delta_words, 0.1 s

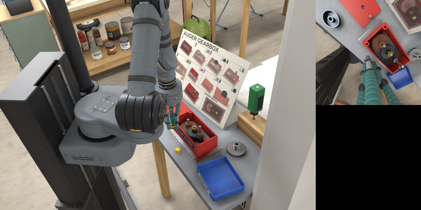R -30 769 787, 1 100 0, 88 -1 47, 18. Base. Camera 1722, -7 64 76, 99 11 0

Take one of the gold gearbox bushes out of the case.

R left 8 down 35 near 6 tipleft 1 close 17 B500500500
